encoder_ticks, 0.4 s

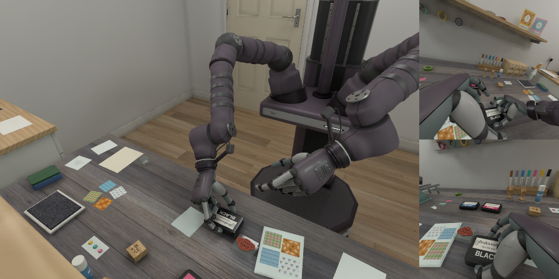R joints 6 62 20 73 -14 8 17, 793 -22 23, 0 61 -79, 100 -1 0, 38, tips 15 5 140, 15 80 140, 7 37 66, -9 36 58, -23 35 52. L joints 21 43 33 84 20 19 -9, 730 64 181, 0 -80 -60, -100 0 0, 54, tips 15 7 140, 15 -91 141, 7 -35 80, -9 -32 70, -22 -32 63. Torso joints 457. Camera 1206 244 612, -67 -50 -54, -58 82 -4
2119,2757,2276,2875,1889,2144,2237,38,15,5,140,15,80,140,7,37,66,-9,36,58,-23,35,52,2283,2534,2421,3009,2281,2263,1945,54,15,7,140,15,-91,141,7,-35,80,-9,-32,70,-22,-32,63,457

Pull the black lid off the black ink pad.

2228,2690,2407,2921,1917,2198,2194,23,17,34,136,17,50,133,7,38,65,-10,36,58,-23,35,52,2204,2609,2386,2951,2261,2222,1973,54,15,7,140,15,-90,141,7,-35,80,-9,-32,70,-22,-32,63,457
